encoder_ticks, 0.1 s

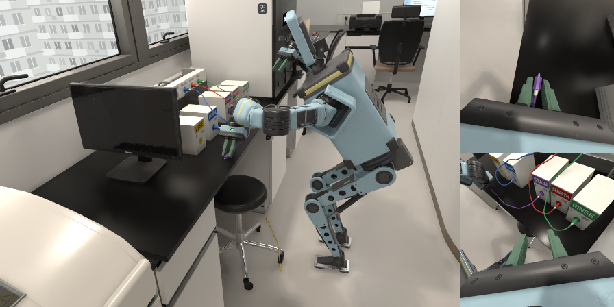R joints 128 57 -40 133 106 -85 31, 395 -156 1083, 44 58 -69, 80 -60 0, 40. L joints 152 67 -120 120 64 -112 132, 461 478 866, 6 70 -71, 100 -8 0, 19. Torso joints 270. Base. Camera -26 1628 1504, 34 -82 -45, -93 -35 -6
3506,2691,1591,3561,3252,1080,2396,40,3774,2807,687,3416,2779,773,3552,19,270,0,0,2048

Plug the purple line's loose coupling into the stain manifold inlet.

3506,2691,1591,3561,3252,1080,2396,40,3774,2807,687,3416,2779,773,3552,0,270,0,0,2048
